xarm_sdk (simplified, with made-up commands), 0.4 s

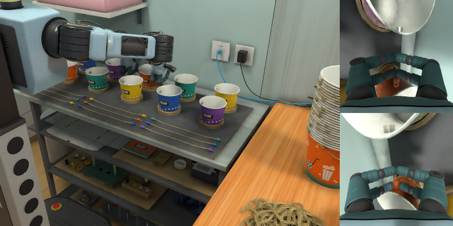R 652 -163 70, 50 10 -86, -87 7 -50, 0, tips 19 -7 108, 19 7 108, -19 12 109, -19 -12 109. L 642 5 80, 52 12 -84, 85 1 53, 0, tips 19 4 110, 19 -7 111, -19 -6 110, -19 6 109. Base. Camera -575 -930 707, 75 44 -50, 52 -86 1
right.set_servo_cartesian([651.9, -163.1, 69.6, -150.1, 6.8, -90.7])
right.set_gripper_position(0)
right.move_thumb(18.6, -6.6, 108.0)
right.move_index(18.6, 7.1, 108.3)
right.move_middle(-18.6, 11.7, 108.8)
right.move_ring(-18.6, -12.3, 109.0)
left.set_servo_cartesian([642.3, 5.2, 79.9, 147.9, -5.4, 94.1])
left.set_gripper_position(0)
left.move_thumb(18.6, 3.6, 109.8)
left.move_index(18.6, -6.9, 111.1)
left.move_middle(-18.6, -5.9, 109.7)
left.move_ring(-18.6, 5.6, 109.1)
base.move(0.0, 0.0, 0.0)

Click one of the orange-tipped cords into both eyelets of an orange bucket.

right.set_servo_cartesian([651.9, -162.3, 69.7, -150.1, 6.5, -90.8])
right.move_thumb(18.6, -6.7, 107.9)
right.move_index(18.6, 6.0, 107.9)
right.move_middle(-18.6, 9.0, 107.2)
right.move_ring(-18.6, -9.1, 107.2)
left.set_servo_cartesian([640.0, 6.8, 84.8, 147.9, -5.6, 94.2])
left.move_thumb(18.6, -1.6, 106.8)
left.move_index(18.6, 1.1, 105.1)
left.move_middle(-18.6, -1.0, 105.8)
left.move_ring(-18.6, 0.6, 106.1)
base.move(-0.2, 0.0, 0.0)
